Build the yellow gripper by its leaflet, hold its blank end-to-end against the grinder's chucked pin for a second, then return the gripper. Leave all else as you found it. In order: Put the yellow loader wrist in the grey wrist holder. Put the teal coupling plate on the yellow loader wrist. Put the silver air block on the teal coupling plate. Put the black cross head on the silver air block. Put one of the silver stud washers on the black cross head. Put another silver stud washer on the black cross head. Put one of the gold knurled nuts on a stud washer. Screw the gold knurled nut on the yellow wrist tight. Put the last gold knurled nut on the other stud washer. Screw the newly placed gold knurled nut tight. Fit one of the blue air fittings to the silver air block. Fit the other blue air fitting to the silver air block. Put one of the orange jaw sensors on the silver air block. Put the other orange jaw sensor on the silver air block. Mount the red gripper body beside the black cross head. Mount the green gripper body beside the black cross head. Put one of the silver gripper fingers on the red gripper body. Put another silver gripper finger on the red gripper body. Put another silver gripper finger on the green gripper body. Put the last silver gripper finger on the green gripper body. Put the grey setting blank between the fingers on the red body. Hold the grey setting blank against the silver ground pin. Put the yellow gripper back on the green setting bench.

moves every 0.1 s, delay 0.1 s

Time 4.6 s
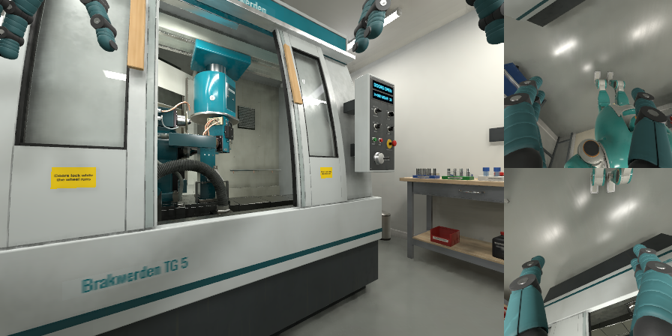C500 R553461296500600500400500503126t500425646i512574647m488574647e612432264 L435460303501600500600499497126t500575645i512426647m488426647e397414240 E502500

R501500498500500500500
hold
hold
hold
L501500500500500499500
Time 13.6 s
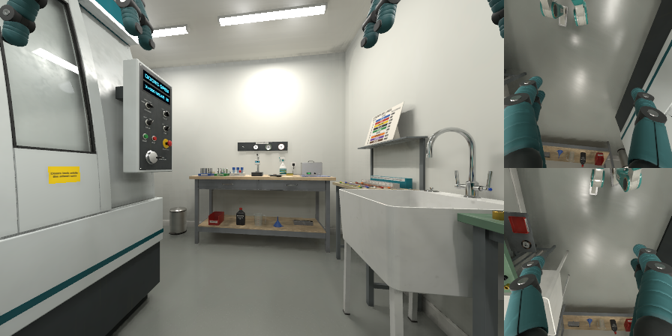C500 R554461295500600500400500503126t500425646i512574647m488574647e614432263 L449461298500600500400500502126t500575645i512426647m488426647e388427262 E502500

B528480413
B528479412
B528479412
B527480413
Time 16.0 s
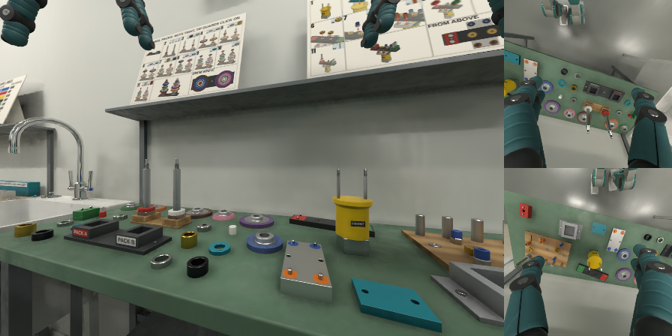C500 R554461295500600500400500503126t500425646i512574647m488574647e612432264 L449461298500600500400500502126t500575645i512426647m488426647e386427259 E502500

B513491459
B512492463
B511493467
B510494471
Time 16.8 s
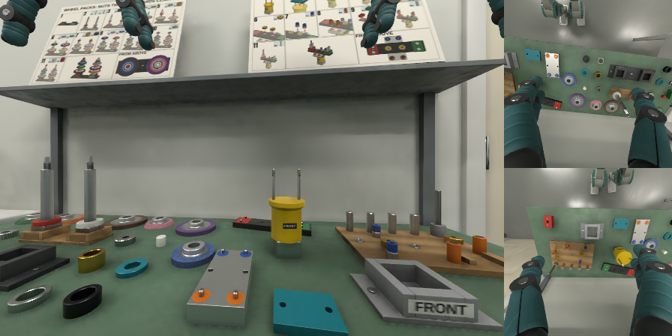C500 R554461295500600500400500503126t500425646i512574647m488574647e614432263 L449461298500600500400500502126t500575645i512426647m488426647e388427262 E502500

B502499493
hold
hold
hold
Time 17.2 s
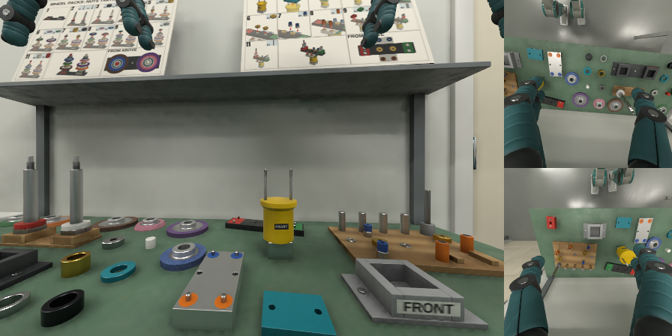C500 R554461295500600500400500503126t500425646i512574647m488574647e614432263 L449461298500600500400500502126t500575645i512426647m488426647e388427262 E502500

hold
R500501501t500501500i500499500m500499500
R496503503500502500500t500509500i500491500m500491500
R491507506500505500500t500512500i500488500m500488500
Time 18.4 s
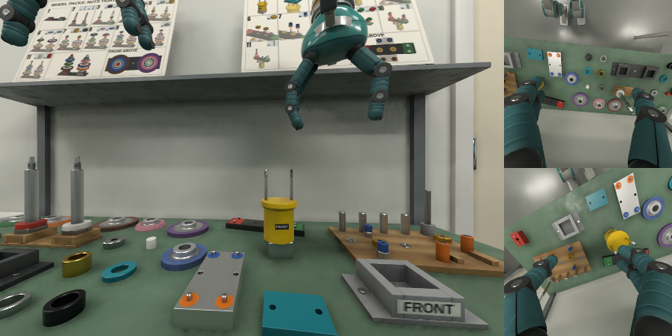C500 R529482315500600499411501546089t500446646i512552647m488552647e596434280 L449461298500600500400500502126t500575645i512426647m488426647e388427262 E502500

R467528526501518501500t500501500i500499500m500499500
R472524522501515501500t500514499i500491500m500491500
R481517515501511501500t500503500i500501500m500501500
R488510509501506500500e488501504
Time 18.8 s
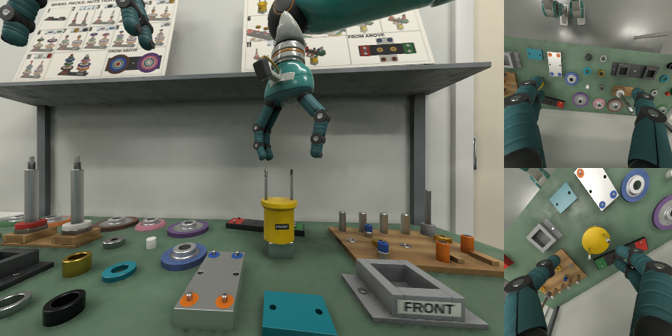C500 R515494325500600499426501567076t500453646i512546647m488546647e582438289 L449461298500600500400500502126t500575645i512426647m488426647e388427262 E502500

R495504504501503500500t500495500
hold
hold
hold
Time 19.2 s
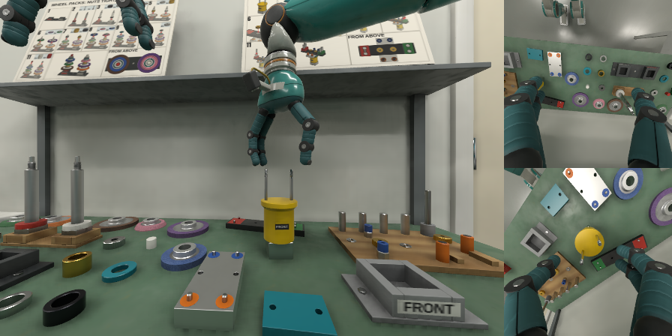C500 R513495326500600500429500570083t500449646i512550647m488550647e578439290 L449461298500600500400500502126t500575645i512426647m488426647e388427262 E502500

hold
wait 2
R500503502
R499507503
R499514502499499501500
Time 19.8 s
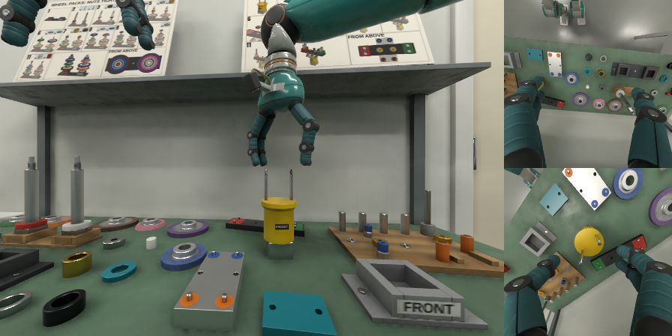C500 R513496327500600500428500570083t500449646i512550647m488550647e578439290 L449461298500600500400500502126t500575645i512426647m488426647e388427262 E502500

R499520501
R500526501500500500500
R500529500
R500527500
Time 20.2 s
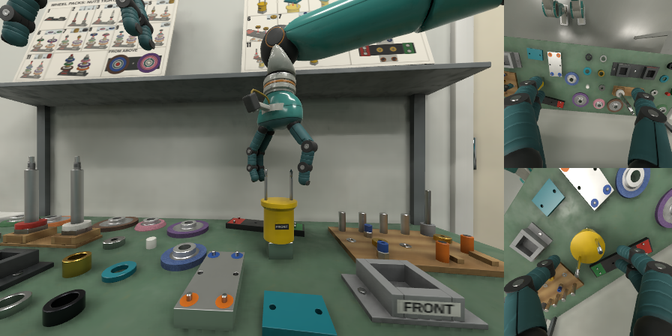C500 R513505327500600500428500569083t500449646i512550647m488550647e578443292 L449461298500600500400500502126t500575645i512426647m488426647e388427262 E502500

R500523500e499507503
R500516500
R500510500
hold
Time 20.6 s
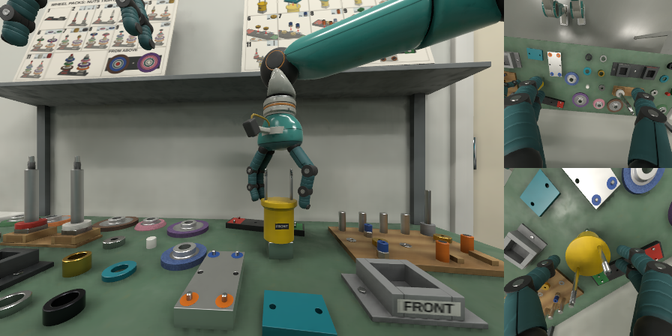C500 R513514327500600500428500569083t500449646i512550647m488550647e579447294 L449461298500600500400500502126t500575645i512426647m488426647e388427262 E502500

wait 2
Rt500506500i500496500m500496500
hold
Ri500496500m500496500
Ri500495500m500495500
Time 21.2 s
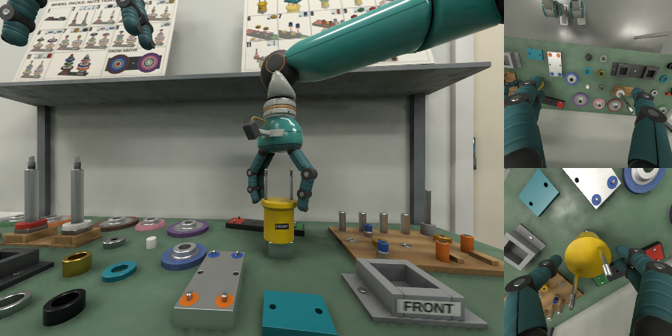C500 R513515327500600500428500569077t500453646i512547647m488547647e579447294 L449461298500600500400500502126t500575645i512426647m488426647e388427262 E502500

hold
Rt500496500i500495500m500495500
Ri500495500m500495500
Ri500495500m500495500
Ri500495500m500495500
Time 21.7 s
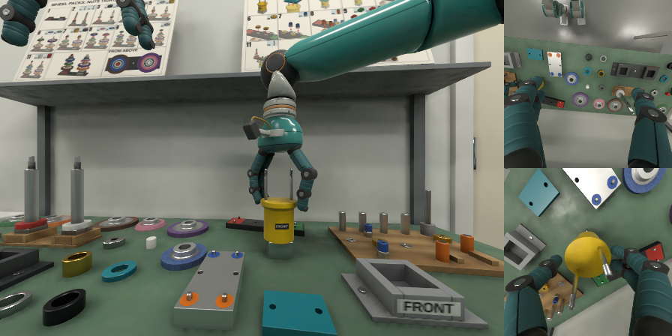C500 R513515327500600500428500569072t500452646i512540647m488540647e579447294 L449461298500600500400500502126t500575645i512426647m488426647e388427262 E502500

Ri500495500m500495500
Ri500500499m500495500
Rt500506499i500496499m500497499
Rt500514499i500491499m500492499
Rt500522497i500485498m500486497
Rt500520497i500485497m500485497
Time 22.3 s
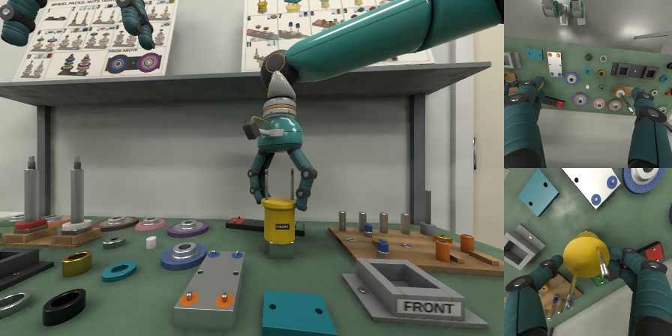C500 R513515328500600500428500569061t500457645i512535646m488535646e579447294 L449461298500600500400500502126t500575645i512426647m488426647e388427262 E502500

Rt500523496i500480496m500480496
R500498499
R500493499i500480496
R502487498
R504482496
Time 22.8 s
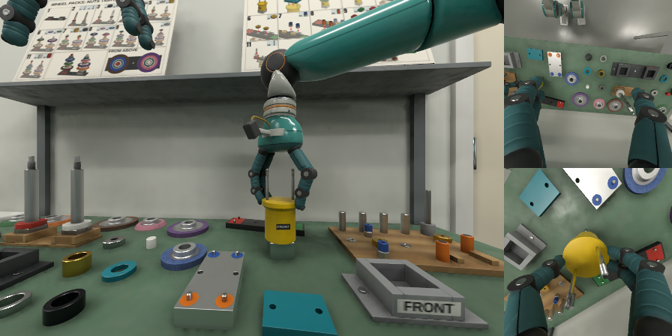C500 R513513327500600500428500569059t500458645i512534646m488534646e579446293 L449461298500600500400500502126t500575645i512426647m488426647e388427262 E502500

R510479490500501500500
R519478483500502500500
R528480474500503500500
R535483467500504500500e539487476
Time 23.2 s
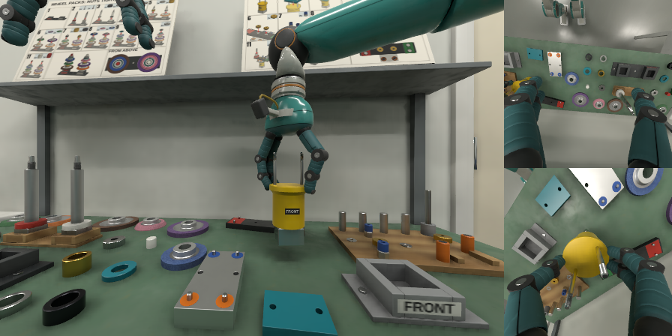C500 R518506323500600500429500570059t500458645i512534646m488534646e585443290 L449461298500600500400500502126t500575645i512426647m488426647e388427262 E502500

R539488465500505500500e541489472
R540494466499504500500e543495470
R538500469499504500500e538500471
R534505475e532503474
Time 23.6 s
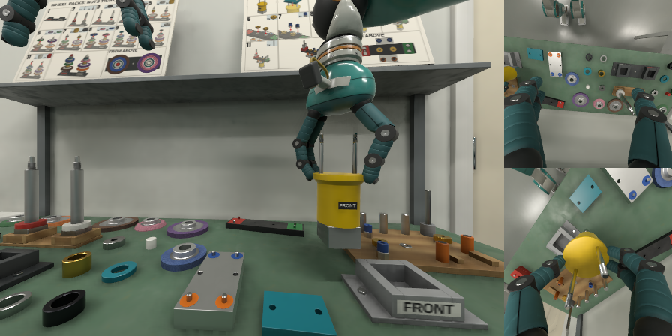C500 R534502309499600501433499575059t500458645i512534646m488533646e602439279 L449461298500600500400500502126t500575645i512426647m488426647e388427262 E502500

R527508481499503499500e524505480
R517505488e516503486
R508503494
hold
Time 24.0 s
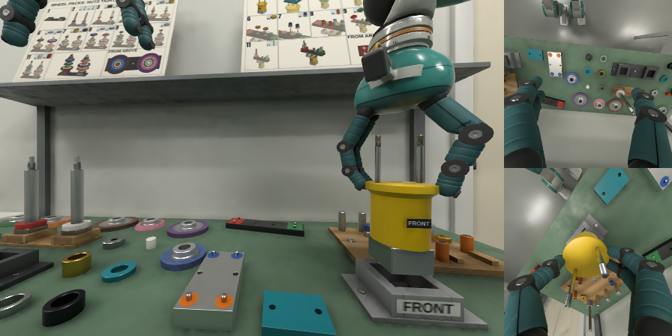C500 R546504300499600500437500577059t500458645i512534646m488533647e614441269 L449461298500600500400500502126t500575645i512426647m488426647e388427262 E502500

hold
R500499500
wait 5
R500499500
R500500501
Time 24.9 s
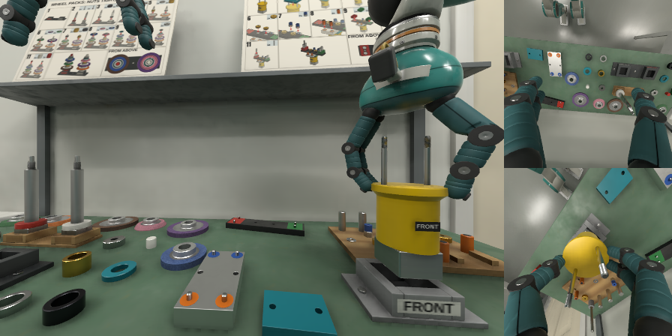C500 R546505300500600500436500577059t500458645i512534646m488533647e614441269 L449461298500600500400500502126t500575645i512426647m488426647e388427262 E502500

R499501502
R499502502
R499503501500499501500
R500504501
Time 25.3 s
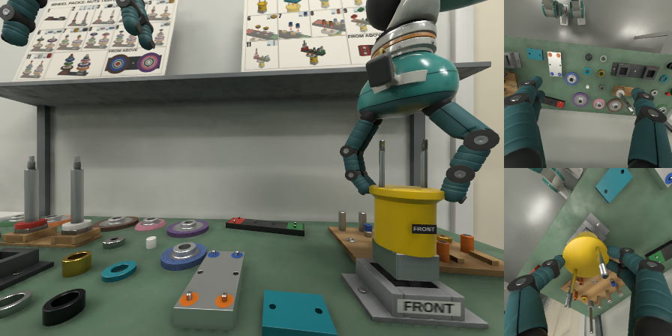C500 R546506300500600500436500577059t500458645i512534646m488533646e613441270 L449461298500600500400500502126t500575645i512426647m488426647e388427262 E502500

R500504500
R500504500
R500505500
R500507500
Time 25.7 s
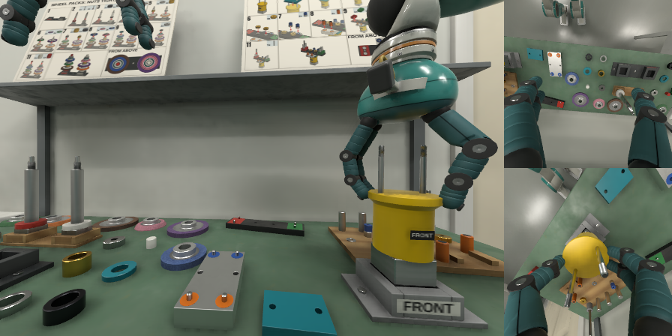C500 R546508301499600500436499577059t500458645i512534646m488533646e614442270 L449461298500600500400500502126t500575645i512426647m488426647e388427262 E502500

R500498500
hold
hold
hold
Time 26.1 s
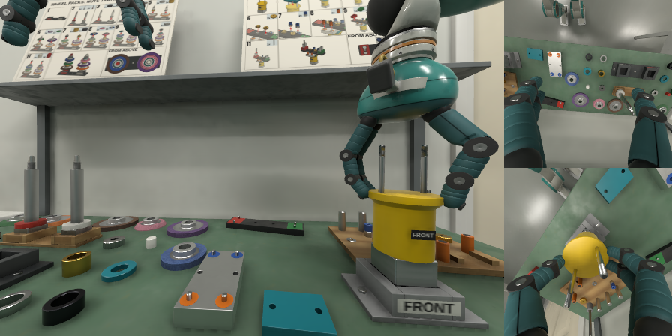C500 R546507301499600500436499577059t500457645i512534646m488533646e614442270 L449461298500600500400500502126t500575645i512426647m488426647e388427262 E502500

hold
hold
R500497500
R500496500
R500494499
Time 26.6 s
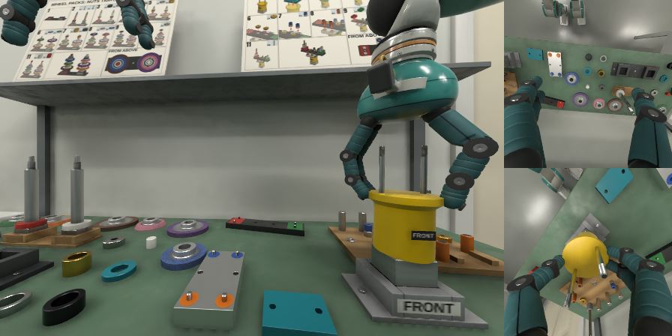C500 R546507300499600500436499577059t500457645i512534646m488533646e614442270 L449461298500600500400500502126t500575645i512426647m488426647e388427262 E502500

R500492498500501499500
R501493498
R501495498
hold
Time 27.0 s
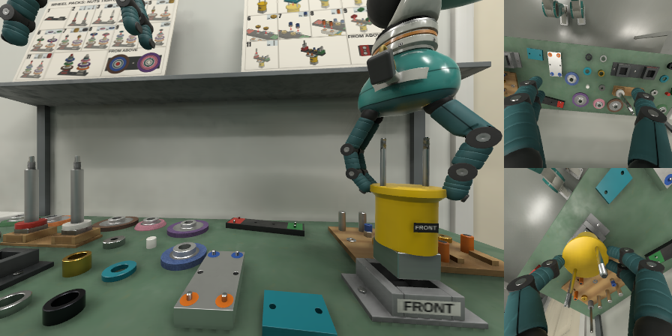C500 R546505300500600500436500577059t500457645i512534646m488533646e614441270 L449461298500600500400500502126t500575645i512426647m488426647e388427262 E502500

hold
hold
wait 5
R499500500
R499500501
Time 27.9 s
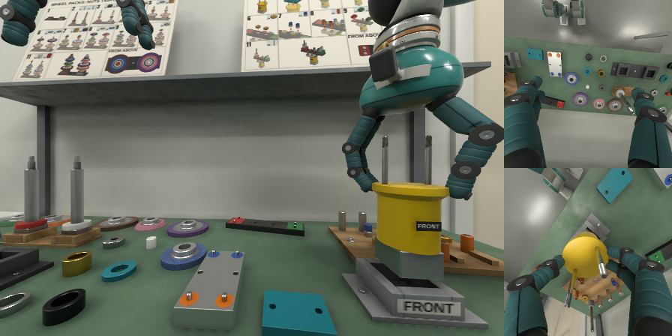C500 R546505300500600500436500577059t500457645i512534646m488533646e614441269 L449461298500600500400500502126t500575645i512426647m488426647e388427262 E502500

R499501502
R499502502499499500500
R499503502
R500504502
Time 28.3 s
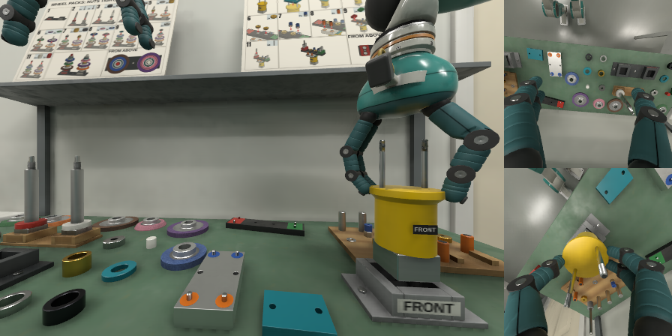C500 R546506300500600499436501577059t500457645i512534646m488533646e613442270 L449461298500600500400500502126t500575645i512426647m488426647e388427262 E502500

R500504501
R500504500
R500505499
R500499500
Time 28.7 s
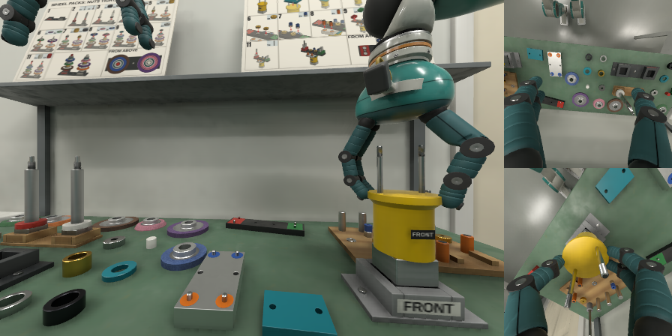C500 R546507301500600499436501577059t500457645i512534646m488533646e613443271 L449461298500600500400500502126t500575645i512426647m488426647e388427262 E502500

hold
hold
hold
hold
hold
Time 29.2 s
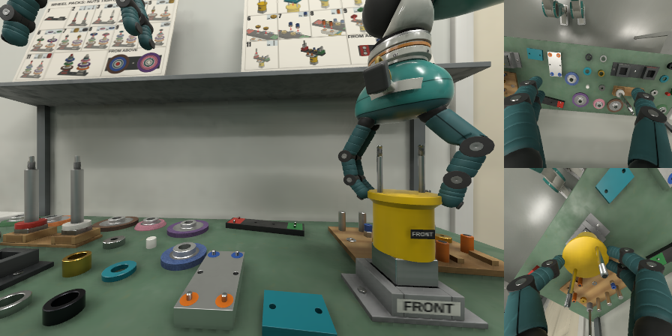C500 R546507301500600499436501577059t500458645i512534646m488533646e613443271 L449461298500600500400500502126t500575645i512426647m488426647e388427262 E502500

hold
R500498499
R500496499
R501494499
R501492498501501500500
R501494497
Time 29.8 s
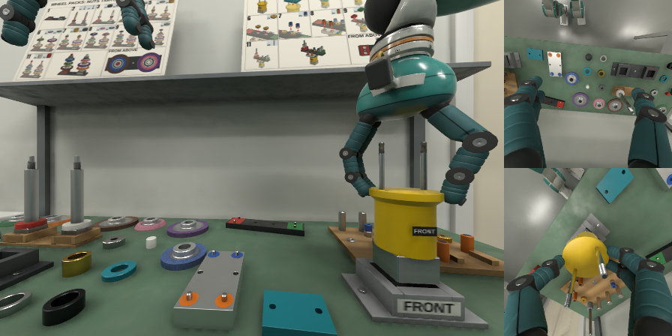C500 R546506300500600499436501577059t500458645i512534646m488533646e613442271 L449461298500600500400500502126t500575645i512426647m488426647e388427262 E502500

R501496497
hold
hold
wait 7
R499500501500500501500
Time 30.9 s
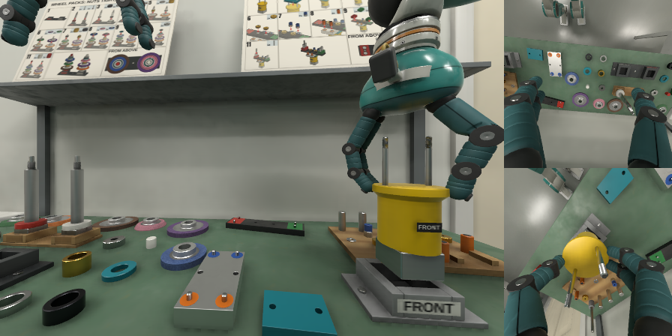C500 R546505300500600500436500577059t500458645i512534646m488533646e614442270 L449461298500600500400500502126t500575645i512426647m488426647e388427262 E502500

R499501502
R499502503
R499503502500499500500
R499503501
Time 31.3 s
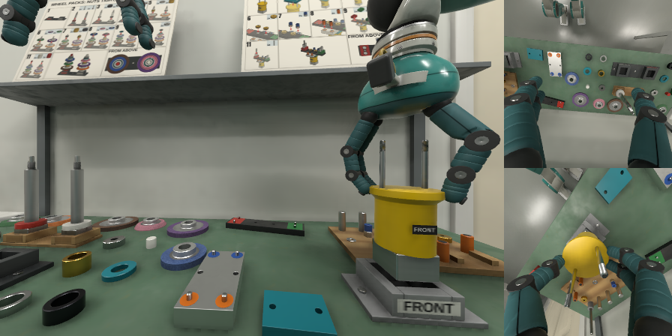C500 R546506300499600500436500577059t500458645i512534646m488533646e614442270 L449461298500600500400500502126t500575645i512426647m488426647e388427262 E502500

R500504500
R500504500
R500504500
R500504500
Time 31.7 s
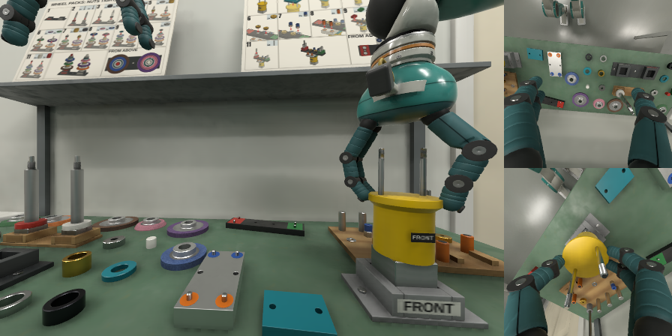C500 R546508301499600499436500577059t500458645i512534646m488533646e614443271 L449461298500600500400500502126t500575645i512426647m488426647e388427262 E502500

R500504500
R500504500
R500504500
R500504499
